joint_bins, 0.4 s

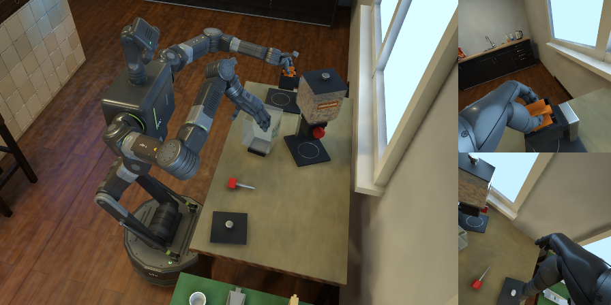R joints 115 29 -73 104 -98 103 -107, 428 -70 1297, 0 0 -100, 100 0 0, 96, tips 15 -12 123, 21 106 124, 4 106 125, -13 107 122, -28 104 102. L joints 62 71 -63 85 30 -83 114, 505 623 1035, 37 18 -91, 5 -98 -17, 17, tips 15 -30 124, 23 -64 125, 7 -60 125, -10 -43 56, -22 -42 51. Torso joints 367. Base. Camera 566 -996 2193, -14 64 -75, 97 24 2

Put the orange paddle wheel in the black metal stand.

128 128 128 128 128 128 128 255 128 128 128 128 128 128 128 128 128 128 128 128 128 128 128 124 127 127 127 126 131 132 4 128 128 128 128 128 128 128 128 128 128 128 128 128 128 128 128 128 128 128
